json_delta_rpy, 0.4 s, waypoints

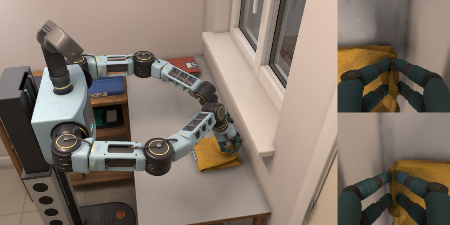R 665 -66 107, 42 0 -91, -91 0 -42, 2, tips 18 -9 130, 19 9 130, -19 10 131, -19 -7 131. L 662 54 107, 42 0 -91, 91 0 42, 0, tips 18 6 131, 19 -10 132, -19 -8 129, -19 10 130. Base. Camera 303 -994 1119, 9 76 -65, 99 -14 -3

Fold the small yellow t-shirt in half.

{"right": {"position": {"x": 6.7, "y": 1.0, "z": -9.9}, "rotation": {"roll": -0.1, "pitch": -1.0, "yaw": 0.0}, "grip": 0.00, "thumb": {"thumb_x": 0.0, "thumb_y": 23.6, "thumb_z": -13.7}, "index": {"index_x": 0.0, "index_y": -33.6, "index_z": -24.2}, "middle": {"middle_x": 0.0, "middle_y": -36.0, "middle_z": -26.3}, "ring": {"ring_x": 0.0, "ring_y": 36.0, "ring_z": -26.7}}, "left": {"position": {"x": 6.9, "y": 0.0, "z": -10.8}, "rotation": {"roll": -0.1, "pitch": -0.9, "yaw": 0.0}, "thumb": {"thumb_x": 0.0, "thumb_y": -26.5, "thumb_z": -16.7}, "index": {"index_x": 0.0, "index_y": 38.1, "index_z": -27.7}, "middle": {"middle_x": 0.0, "middle_y": 32.6, "middle_z": -23.2}, "ring": {"ring_x": 0.0, "ring_y": -34.0, "ring_z": -23.2}}, "base": {"forward": 0.1, "left": -0.2, "turn_left": 0.0}}
